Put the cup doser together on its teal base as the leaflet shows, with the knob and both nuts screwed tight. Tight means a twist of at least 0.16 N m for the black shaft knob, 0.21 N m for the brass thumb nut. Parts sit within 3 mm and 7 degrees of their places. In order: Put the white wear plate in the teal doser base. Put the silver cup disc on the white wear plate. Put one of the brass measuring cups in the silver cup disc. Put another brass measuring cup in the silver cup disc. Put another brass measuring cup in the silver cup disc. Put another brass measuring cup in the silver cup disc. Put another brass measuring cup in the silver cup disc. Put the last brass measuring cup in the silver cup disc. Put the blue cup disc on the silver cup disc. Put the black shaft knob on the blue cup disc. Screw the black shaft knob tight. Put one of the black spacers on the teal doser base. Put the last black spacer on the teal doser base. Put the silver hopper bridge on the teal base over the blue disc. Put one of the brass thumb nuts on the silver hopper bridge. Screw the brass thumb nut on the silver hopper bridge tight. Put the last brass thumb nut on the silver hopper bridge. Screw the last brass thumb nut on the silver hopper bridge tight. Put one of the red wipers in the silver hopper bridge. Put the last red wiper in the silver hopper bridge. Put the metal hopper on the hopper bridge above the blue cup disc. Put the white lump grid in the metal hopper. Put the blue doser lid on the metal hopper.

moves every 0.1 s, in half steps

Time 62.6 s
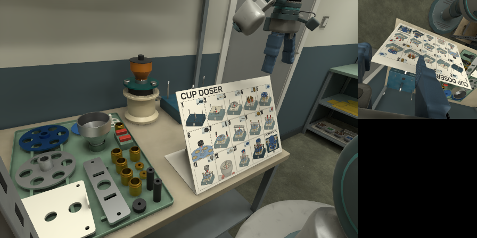C530 R573541400500600500419500442090e565436314

R500498497500500500460
R493498490500494500460
R481500482500486500460
R459508462500470500460
R435520441500452500460
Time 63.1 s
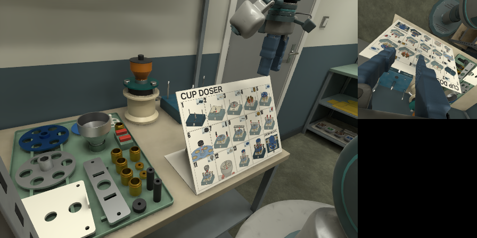C530 R567543395500600500429500429044e563435311

R416530423500438500464
R408534416501432501500
R406534417501430502500
R402534420498428501500
R398536424498428501500
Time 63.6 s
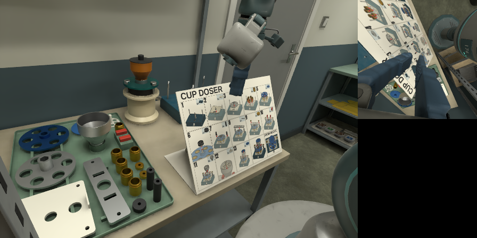C530 R542552374501600500485500401014e557431299

R396536426498428502500
R396536428498428502500
R394536432498430502500
R390536434500430502500
R390536437499428502500
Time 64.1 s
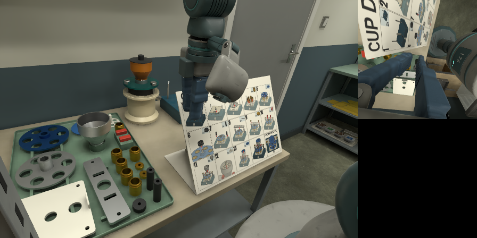C530 R514563356501600501549500413014e548431297

R390536439498428504500
R388536441498428503500
R385536446499428502500
R383538449499430501500
R382538454498430504500
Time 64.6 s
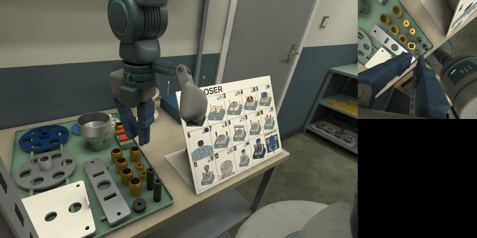C530 R484573342501600500592499461014e532436300

R382536457497428504500
R384538458499428503500
R386542460498428502500
R410560470498428502500
R443584482500430504500
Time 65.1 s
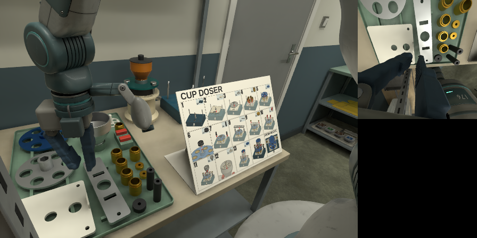C530 R457587333502600500596499526014e510446302

R475594493499442504500
R492584497499458504500
R500564500501474503500
R504540502
R503520499
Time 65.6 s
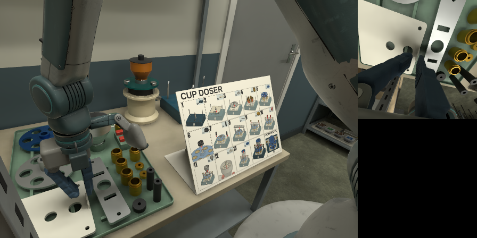C530 R455604332500600500585500552014e498458308

hold
hold
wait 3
R504496500
hold
hold
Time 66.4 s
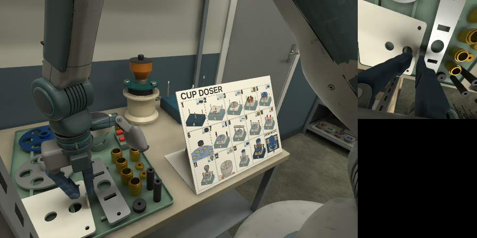C530 R455605332500600500586500552014e497458308

R502496501
hold
hold
hold
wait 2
R504512500
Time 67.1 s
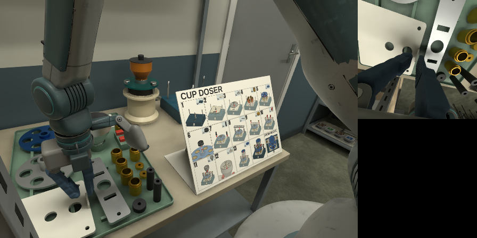C530 R455605332500600500586500552014e498458308

R506526501
R505542503
R503546502
R501538498
R501524498
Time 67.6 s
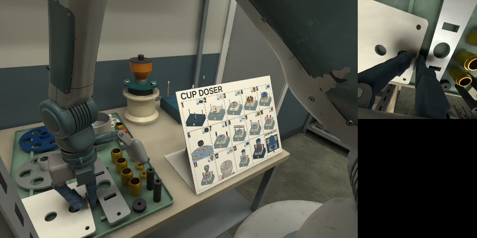C530 R455615333500600500586500552014e492465311

R501510498
hold
hold
R502496501500500500486
hold
R503498499
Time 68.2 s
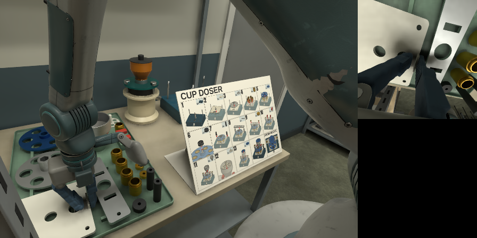C530 R455616333500600500586500552006e491466312

hold
hold
hold
R503494499
R503482499
R502468501
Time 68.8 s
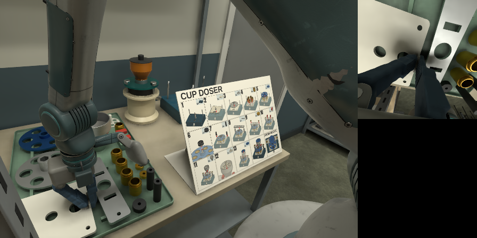C530 R455615333501600500586499552003e492465311

R500450500
R501442498
R503450499
R503468499
R502484501
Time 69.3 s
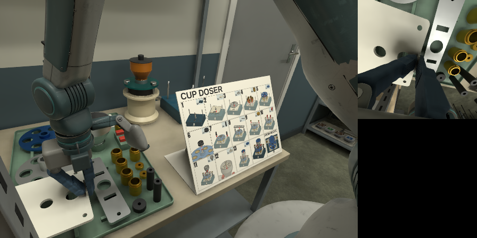C530 R455604333500600500586500552003e498458308

hold
R503496499
R503496499499500502500
hold
hold
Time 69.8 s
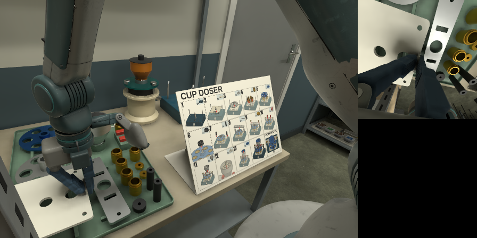C530 R455604333500600500585500552003e498458308

R503484499
R503468499
R503444499
R503428499
R501426498
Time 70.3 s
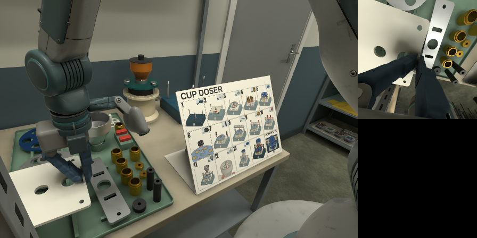C530 R455592333500600500585500552003e504452305

R501438498
R503456499
R503472499
R503486499
hold
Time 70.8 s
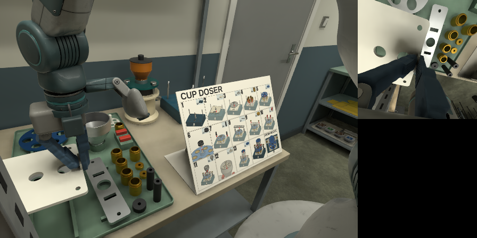C530 R455584333500600500586500552003e509447302

hold
B501500500
B509496497
B523490491
B535485486
B539484485
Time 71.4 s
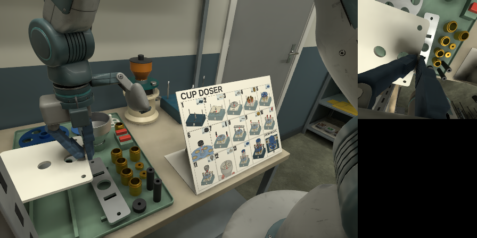C530 R455584344500600500587500550003e508447312

B533486487
B520492493
hold
hold
hold
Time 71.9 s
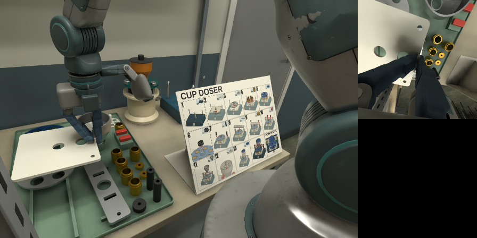C530 R454583356500600500588500548003e507447323

hold
hold
R502496501
hold
hold
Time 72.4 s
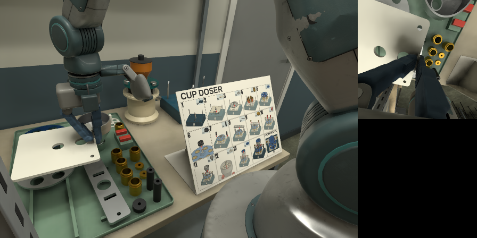C530 R454584356500600500588500548003e507447323

hold
R511486506499504502500
R522472514499508502500
R542454532500516500500
R559438546500522500500
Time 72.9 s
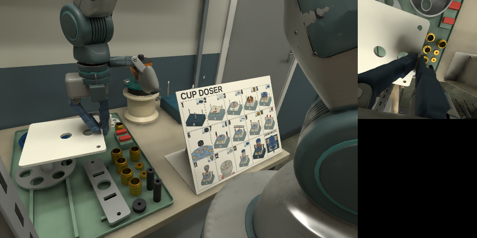C530 R460577361500600500592500540003e511444323

R570426557500528500500
R577422560500530500500
R580424562500530500500
R582428563501530498500
R583434567500532498500
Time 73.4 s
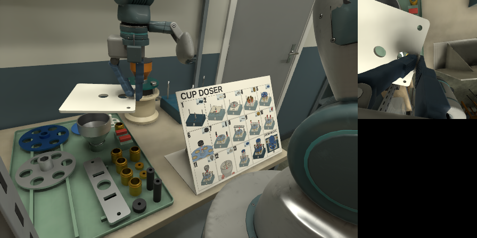C530 R480558377500600500599500514003e529436321

R585440570500532498500
R589448570500532500500
R592456573500532500500
R594462574500532498500
R595468576502530498500
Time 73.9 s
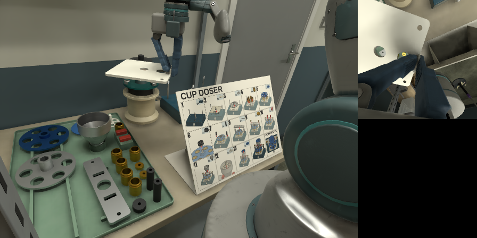C530 R503547396499600499599500485003e540434323

R592476579502530498500
R592482583502532498500
R585492589501532498500
R576502596502532499500
R565516599502532499500
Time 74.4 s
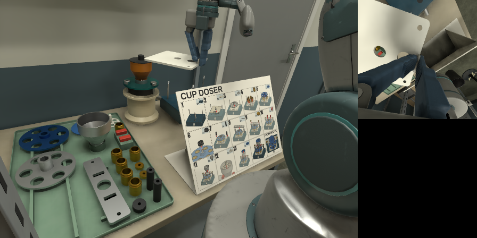C530 R526545420500600499590500457003e545438335

R555528605502532499500
R541542605502532499500
R526552606503532501500
R510562602503532501500
R494568596503532500500
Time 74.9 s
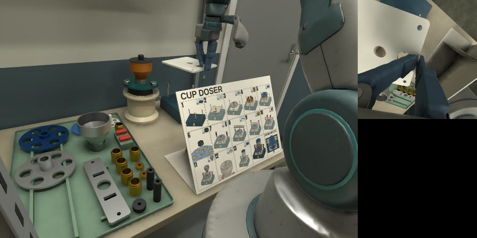C530 R534558447500600498573499432003e547454359

R476574585504532499500
R466574574504528499500
R465564557503522500500
R471550543503518502500
R479534529503512502500
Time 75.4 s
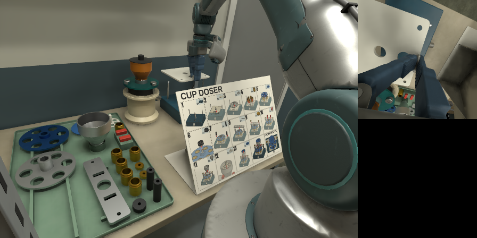C530 R527575464501600499557499418003e542475376

R486520517504508501500
R493508507503504499500
hold
hold
R499496497502500501500
hold
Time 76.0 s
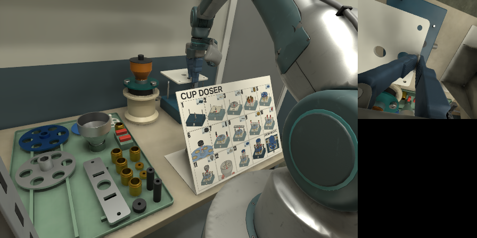C530 R526577466501600499555499416003e541478378

hold
hold
R498496496
R496494495
R496494495
hold
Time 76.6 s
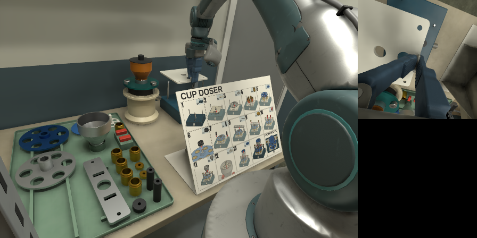C530 R525577466501600499555499416003e541478378

hold
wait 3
R514496490
R528498482
R548500474502500501500
R556506469
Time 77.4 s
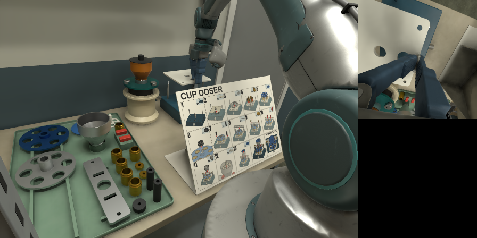C530 R531578463500600500555500416003e544474376

R542518475
R521532485
R504534493
R499524497
R499508497
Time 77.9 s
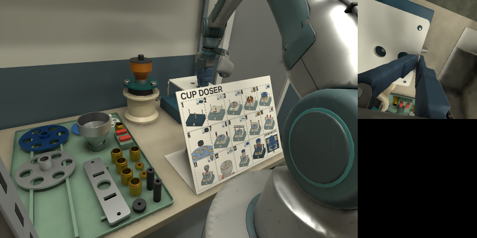C530 R537585460501600500555499416003e546474377

hold
hold
hold
hold
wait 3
R502504497
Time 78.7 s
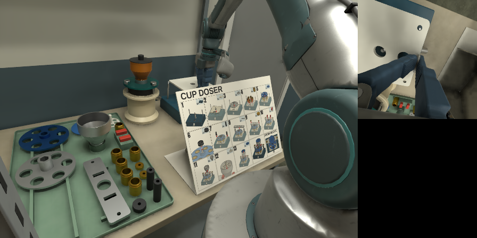C530 R537585460500600500555500416003e546475377

R506514494
R505518496
R502512497
R499510497
R499508497
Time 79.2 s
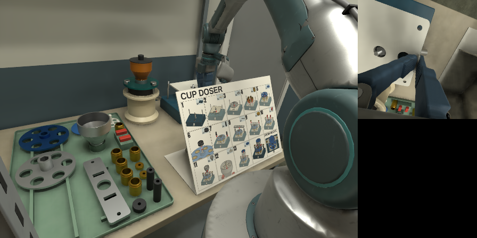C530 R538590460500600500555499416003e547476378

R499504497
hold
hold
hold
R499512497
R499530497
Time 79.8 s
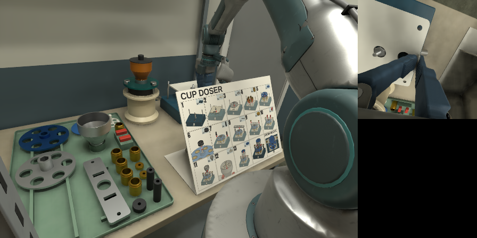C530 R538592460500600500555500416003e547477379

R499544497
R499542497
R499534497
R499520497
R499514497
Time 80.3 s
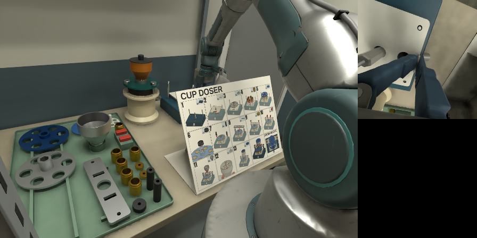C530 R538602460501600500555499416003e546483382

R499510497
R499504497
hold
hold
R499498497500500500514
R499496497501500498506
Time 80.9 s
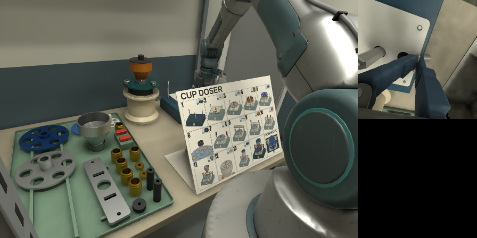C530 R538604460500600499555499416003e546484382

hold
hold
hold
hold
hold
R500480496
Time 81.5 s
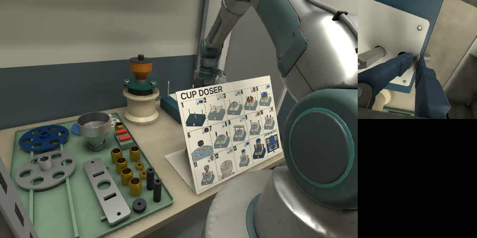C530 R538604460501600500555499416012e546484382

R500460496
R500428496
R501402496
R499380497
R495374492499498502500
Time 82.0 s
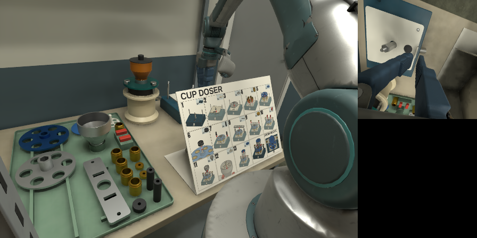C530 R538581459501600501555500416012e547473376

R482380476
R463394454500498500534
R441432427
R424470408
R417498401
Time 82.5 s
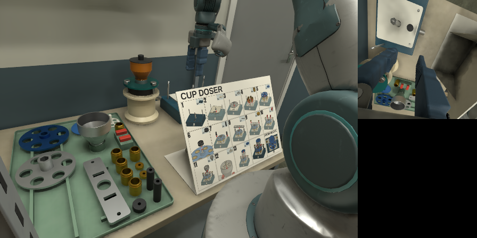C530 R524563443501600501556500417046e543456361

R417508401
R415514401
R413514403499498502500
R411514404
R409512406
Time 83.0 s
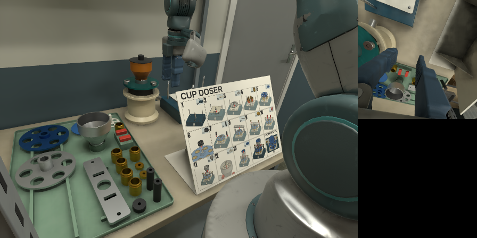C530 R501567418501600501556501417046e533447347

R406512411
R405514413
R402514413497498501500
R402514413
R402514416499498502500
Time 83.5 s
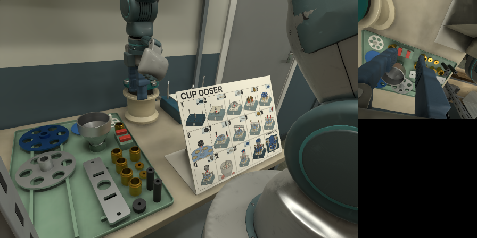C530 R473571393501600501557500418046e519446336

R400514419
R398512419
R396514422
R395514427
R394514428499498502500
